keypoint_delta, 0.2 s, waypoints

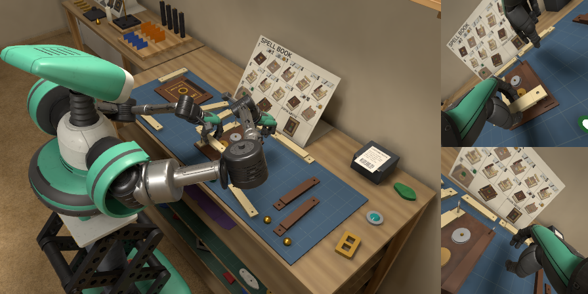R 139 956 1041, 0 100 -2, 76 1 65, 33, tips 15 23 124, 24 70 125, 7 71 125, -10 40 66, -21 39 59. L -34 993 1067, -2 100 1, -76 -1 -65, 23, tips 14 -27 124, 24 -65 125, 7 -65 125, -10 -41 60, -22 -40 54. Base. Camera 1081, 0 70 72, 100 0 0

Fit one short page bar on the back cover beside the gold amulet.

R500500500t500500500i500500500m500501501r500500500l500500500 L499502499512501510489501491t500496499i499502500m500501500r500500500l500500500
